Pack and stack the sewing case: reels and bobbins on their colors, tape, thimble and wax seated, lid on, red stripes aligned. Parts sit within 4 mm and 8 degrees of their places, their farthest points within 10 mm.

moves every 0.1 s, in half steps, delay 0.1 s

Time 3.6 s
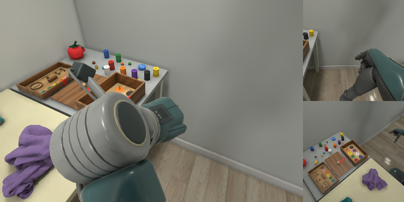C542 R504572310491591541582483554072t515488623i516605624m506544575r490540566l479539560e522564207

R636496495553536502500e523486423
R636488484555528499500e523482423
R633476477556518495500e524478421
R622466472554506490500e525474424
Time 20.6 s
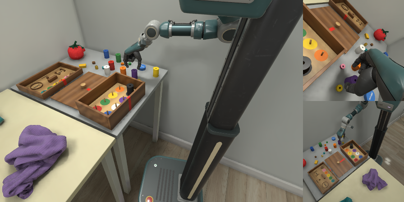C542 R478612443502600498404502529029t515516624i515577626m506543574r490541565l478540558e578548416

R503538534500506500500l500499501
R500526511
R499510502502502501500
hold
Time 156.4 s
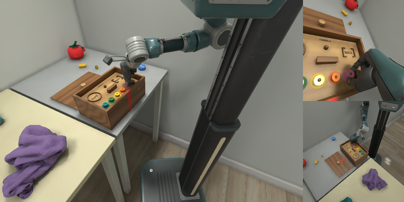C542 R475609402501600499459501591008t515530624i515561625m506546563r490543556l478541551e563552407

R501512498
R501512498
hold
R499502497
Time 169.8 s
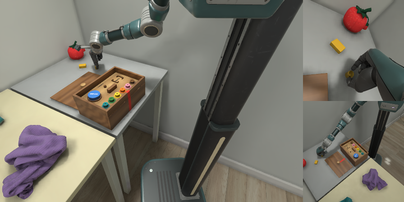C542 R416632477501600500451501587010t515530624i515566625m506543575r490540566l479539559e501551432

Ri500496500
Rt500503500i501496500
Rt500501500i500499500
Rt501505499i501495499m500500498r500500498l500500499
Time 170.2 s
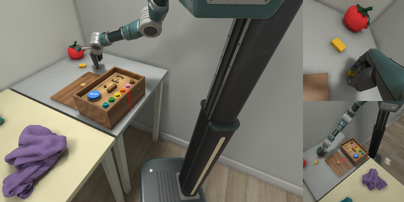C542 R416633477501600500451501587007t515531624i515563626m506543575r490540566l479539559e501551432

R503496497t501507498i501493498m500500497r500500497l500500497
R503482497t501507498m500500497
R505462493t500509498i501491498m500500497r500500497l501500497
R512442475m500500497r500500497l501501497
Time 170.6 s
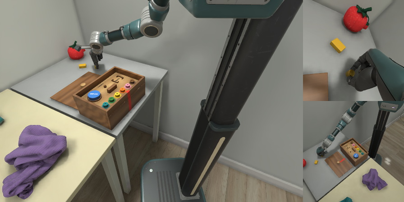C542 R416631477501600500451501587005t515532624i516562625m506543572r490540564l479539557e501551432

R522432451i501491497m500500497
R531432429t501509497i501490497m500500497r500500497l500500498e562504508
R535438415t502511497m500500497l500500498e558504502
R537446409i502490497m500500497r500501497l500500498
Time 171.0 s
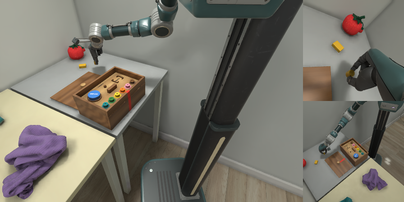C542 R421618466501600500451500587005t515532624i515561625m507544568r490540560l479539554e512551434

R539452406t501511497m500500497l500501498
R541456405m500500497r500501498
R542460403
R542464403m500501498r500501499l500501499
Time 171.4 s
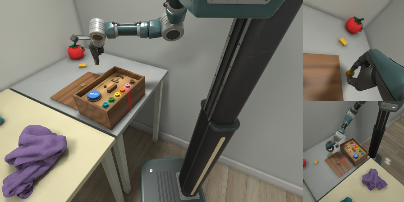C542 R428608447501600500451500587005t515533624i516562626m507544564r490541558l479540552e523554431

R541468400e528512473
R542474398e527512472
R542478398r499501499l500501500e524514467
R544484399e523514460
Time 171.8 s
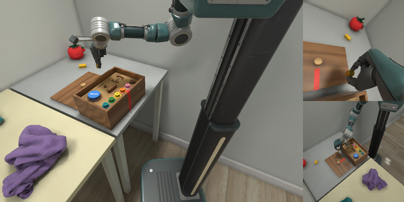C542 R437602427501600500451500587005t515533624i516562626m507545563r490542557l478541551e530556425

R542490398e523514455
R541504400e522514453
R539516410e520512456
R528530438
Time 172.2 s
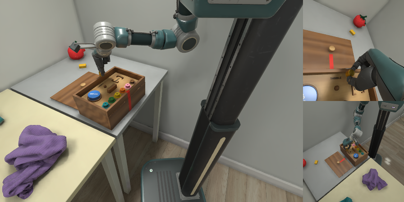C542 R446601407501600500451500587005t515533624i516562626m507545563r490542556l478542551e535560416

R514538467
R505530489
R502512496
hold
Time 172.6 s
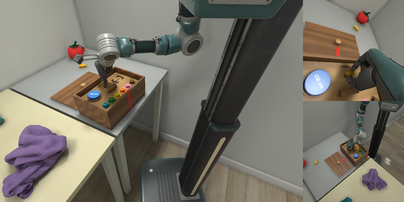C542 R448607401501600500450500587005t515533624i516562626m507545563r490542556l478542551e538561411

hold
R503500499
R504502500
R504506500
R503508499
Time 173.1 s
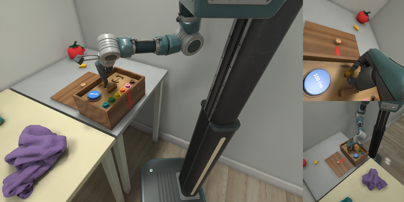C542 R449608401501600500450501587005t515533624i516562626m507545563r490542556l478542551e538561411

R501510498
R501512498
R501512498
R501510498
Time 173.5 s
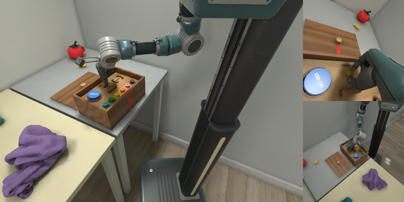C542 R449610401501600500450501587005t515533624i516562626m507545563r490542556l478542551e538561411

R501506498
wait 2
R501500498t501509497i501491497
R501502498t500503499i500497499
Rt500499500i500501500
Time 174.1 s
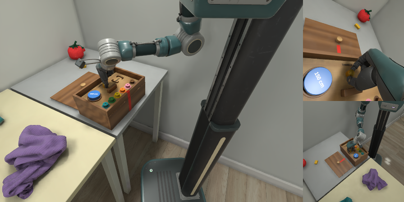C542 R449611401501600500450501587005t515533624i516562626m507545563r490542556l478542551e539561410

Rt500499500i500501500
Rt500498500i500502500
Rt500498500i500502500
Rt500495500i500505500m500500501r500500501l500500501
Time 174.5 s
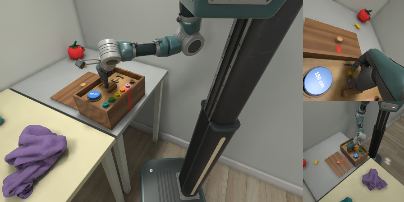C542 R449612401501600500450501587008t515531624i516564626m507545563r490542556l478542551e539561410

R501498498i500504500m500499505r500499502l501498503
R501486498m500500506r500498506l501497504
R500468500m500500506r500499504l500499504
R488454519500502500500t500494500i500505500m500500506l500499502
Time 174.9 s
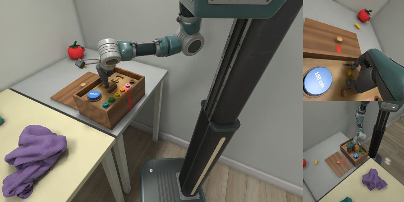C542 R449611401501600500450501587015t515526624i516568626m507544567r490541559l478540554e539561410

R473448541500504500500t500493500i499506500m500500502r500500502l500500502e470498526
R455454562500506500500m499500502e458496535
R445462577500506500500m499500502r500500502l500500503
R442472584500508500500r500500502l501500502
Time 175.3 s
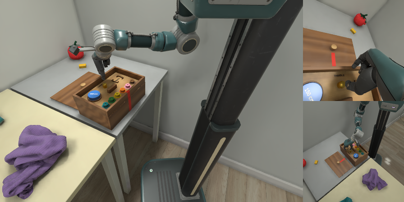C542 R443601408501600500453500588024t515520624i515574626m507544572r490541563l478539557e533560415

R442474584500508500500m500500502r500500502
R442478584502508501500r500500502l501500501
R442480584502506501500e443486535
R441482586502506501500e442482537
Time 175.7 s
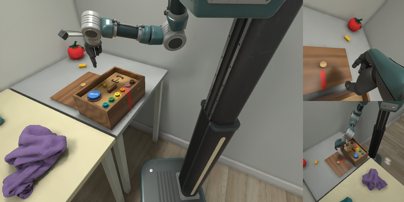C542 R431596426501600499458501591025t515519624i515575626m506544574r490541565l479539559e522559420

R441482586500508500500
R441486586500508500500
R441488586502508501500
R441490586502508501500
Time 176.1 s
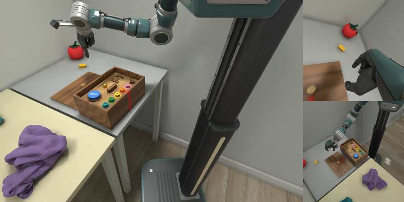C542 R418593444502600499462501593025t515519624i515575626m506544574r490541566l479539559e509556426

R443490587501508503500
R443494587499508502500
R441496586500508500500
R443500582502508501500
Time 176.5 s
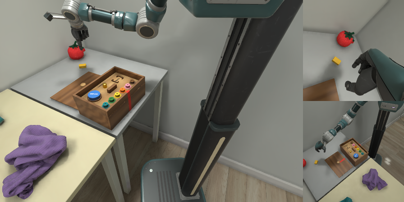C542 R405592462501600499468501595025t515519624i515575626m506544574r490541566l479539559e496550430

R446506579502506501500
R460518561502504501500
R476524538
R490520513502502501500
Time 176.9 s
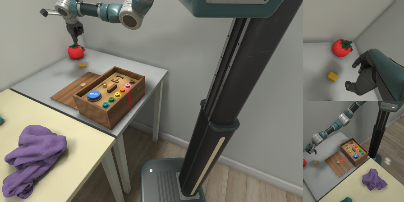C542 R393594479502600499472502596025t515519624i515575626m506544574r490541566l479539559e481541431

R499508502
hold
hold
hold
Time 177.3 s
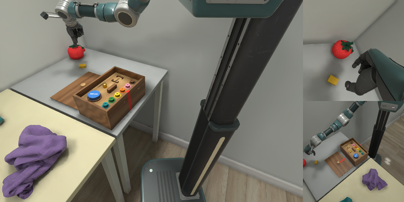C542 R392597481502600500473501596025t515519624i515575626m506544574r490541566l479539559e478540431

R501504498e498500506
R501516498e498512506
R503530499e497530501
R503542497e496542498
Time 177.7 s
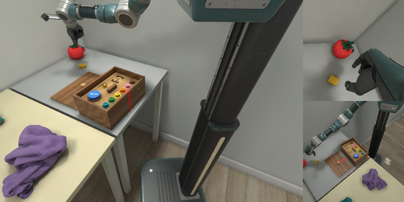C542 R392599481502600500473501596025t515519624i515575626m506544574r490541566l479539559e478541431

R503552497e496546498
R503556497e494546498
R503550497e496544498
R502544496e496542498
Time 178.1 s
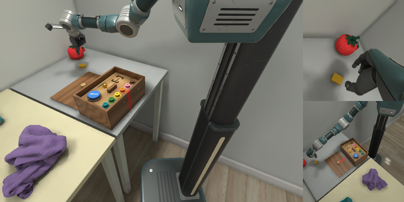C542 R392611481502600500473501596025t515519624i515575626m506544574r490541566l479539559e478551431

R503540499e496542500
R503544499e496542498
R503542499e496542500
R503544499e496542500
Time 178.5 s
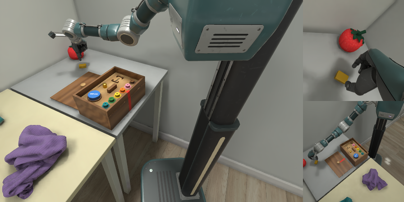C542 R392620481502600500473501596025t515519624i515575626m506544574r490541566l479539559e478560431

R503538499e497544501
R503528497e499542502
R503512497e499524502
hold
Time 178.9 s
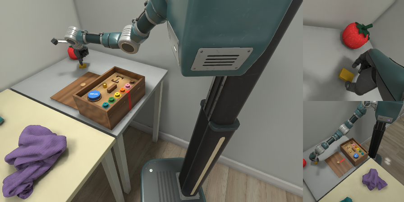C542 R392627481502600500473501596025t515519624i515575626m506544574r490541566l479539559e478570431

R501498498
hold
hold
R503510497
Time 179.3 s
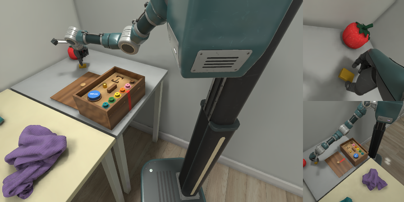C542 R392628481502600500473501596025t515519624i515575626m506544574r490541566l479539559e478571431

R505520498501500503500t500503500i500496500
R505526498t500505500i500494500
R503522499i500494500
R501514498t500504500i500494500
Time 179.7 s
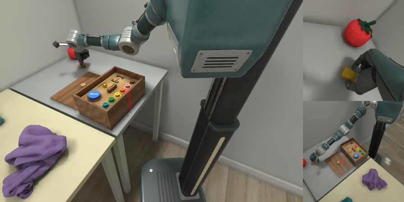C542 R392632481501600500473500596020t515523624i515571626m506544574r490541566l479539559e478571431

R502506496t500504500i500494500
Ri500493500
Rt500504500i500496500
Rt500503499i501495498
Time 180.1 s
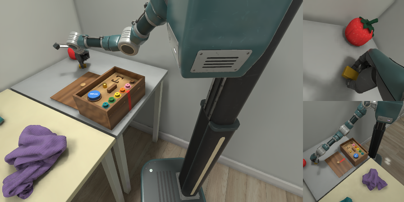C542 R392633481501600500473500596014t515525624i515566626m506544574r490541566l479539559e478571430

R503500499t500508498i501491497m500500497r500500498l500500498
Rt501511497i502488496r500500497
Rm500500497l501500497
Rt501512497m500500497r500500497
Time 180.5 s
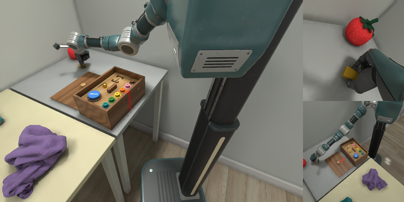C542 R392633481501600500473500596013t515526624i515564625m506544572r490541563l478539558e478571430

R503490497m500500497r500500497l501501498e496488500
R503476497m500500497l501500498e496476500
R503460499m500500497r500500497l500500498e494460500
R503450499e496452500
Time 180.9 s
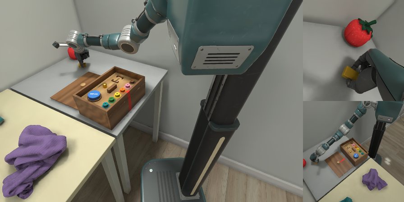C542 R392631481501600500473500596013t515526624i516564625m506544568r490541560l479540555e478570430

R503440499m500500497r500501497l500500498e497450503
R503444499e497452503
R503452499m500500497r500501498l500501498e496452500
R502454496e494452500
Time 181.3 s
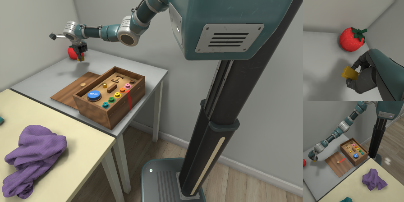C542 R392620481501600500473500596013t515526624i516564625m506544565r490541557l479540553e478560430

R502454496e494452500
R503454497m500501499r500501499l500501499e494452500
R503452499e494450500
R503454499e494450500
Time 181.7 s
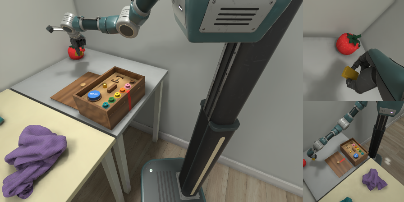C542 R392611481501600500473500596013t515526624i516564625m506545563r490542556l478541551e478551430

R503456497e494452500
R503466497e493452497
R503478497e491466496
Re492484499
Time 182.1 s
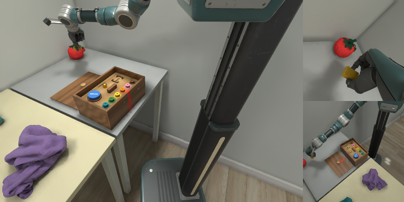C542 R392603481501600500473500596013t515526624i516564625m506545563r490542556l478541551e478542430

hold
hold
hold
hold
R506480496
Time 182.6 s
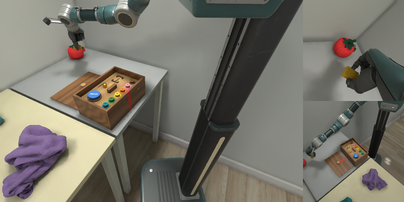C542 R392603481501600500473500596013t515526624i516564625m506545563r490542556l478541551e478540430

R511464489500496500500
R535460467500488500500
R562468443500480500500
R582478427500476500500
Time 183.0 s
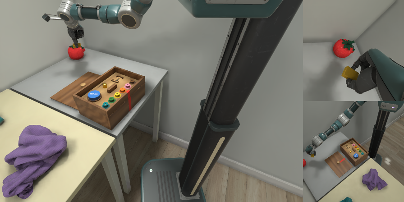C542 R394598478501600500470500595013t515526624i516564625m506545563r490542556l478541551e483543432

R585486420500474500500
R586494416498472499500
R583498417499472497500e604514510
R585502418501472498500e602506509
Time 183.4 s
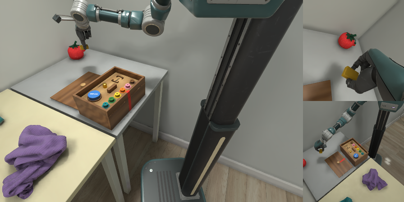C542 R411594463501600500453500588013t515526624i516564625m506545563r490542556l478541551e506550434

R585504418500472500500e602500505
R585508418498472499500e600496500
R585508418498472499500e595490500
R585512420498472499500e592484497
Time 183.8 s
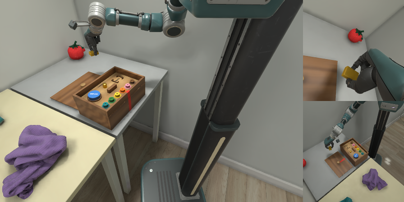C542 R428595447501600500437500577013t515526624i516564625m506545563r490542556l478541551e527551435

R585514420498474499500e590480496
R583518419500474500500
R582522421500474500500
R579528424500474500500
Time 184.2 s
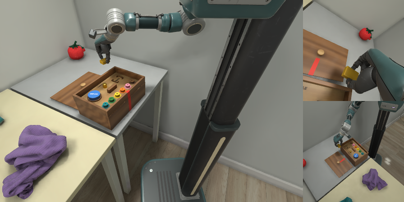C542 R446598431501600500423501564013t515526624i516564625m506545563r490542556l478541551e546548434

R572534430498476499500
R548542451498484499500
R523544475501492498500e516494492
R507532492e502498501
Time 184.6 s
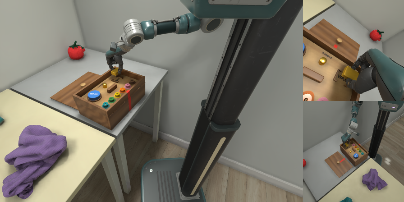C542 R460605418501600500414501551013t515526624i516564625m506545563r490542556l478541551e560543430

Re498498504
Rt502511497i501489497r499501500
hold
hold
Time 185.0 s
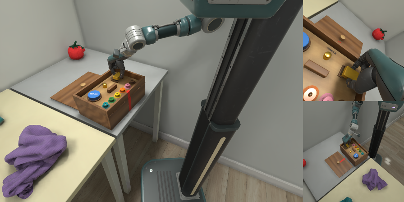C542 R461609417502600500413501550013t515526624i515564625m506545563r490542556l478541551e560543429

hold
R496500498
hold
hold
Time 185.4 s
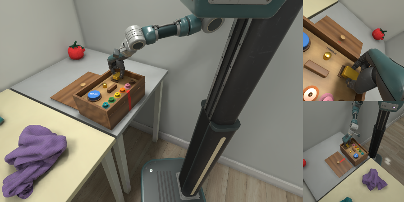C542 R461609417502600500413501550013t516526624i515564625m506545563r489543556l478541551e560544429

hold
R499500497500498500500
R496504498500496500500
R496508498500496500500
R498510499
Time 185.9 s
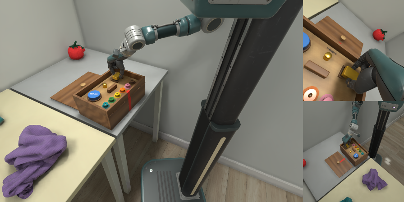C542 R461609417502600500412501548013t516526624i515564625m506545563r489543556l478541551e559544430

R501510498500498500500
R501510498
hold
Rt500511497
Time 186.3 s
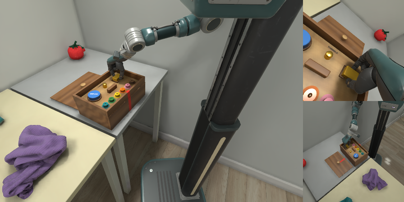C542 R461611417502600500412501547013t516526624i515564625m506545563r489543556l478541551e559544430

hold
hold
R499502497t500507498i501493498
Rt500502500i500498500
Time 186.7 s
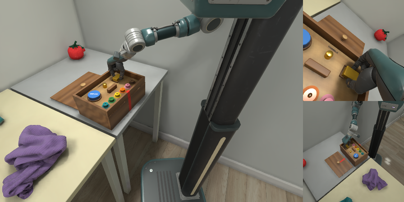C542 R461612417502600500412501547013t516526624i515564625m506545563r489543556l478541551e559544430

Rt500499500i500501500
R501500498t500499500i500501500
Rt500498500i500502500
Rt500498500i500502500
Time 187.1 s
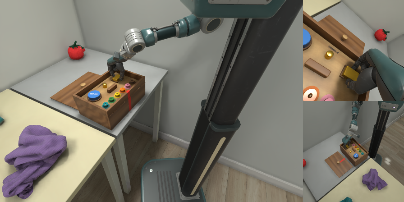C542 R460612417502600500412501547016t516525624i515566626m506545563r489543556l478541551e559544430

Rt501496500i500504500
R501496498t500497500i500505500m500499504r500499502l500499501
R499482497t500499500m500498507r500500504l501498505
R494464500500502500500t499499501i500503500m500498508r500499504l500499504
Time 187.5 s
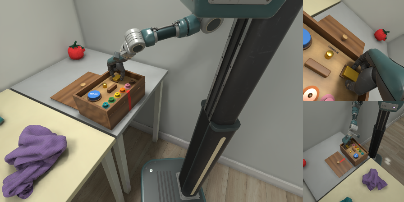C542 R461612417502600500412501547021t516521624i515570626m506545564r490543556l478541551e559544430

R469446502500510500500t499498501i500503500m500500506r500498506l501499503
R441442506500518500500t499498500i500502500m500501504r500498505l500500502
R410458509500524500500m500500502r500499504
R394482511500530500500m500500502l501500502
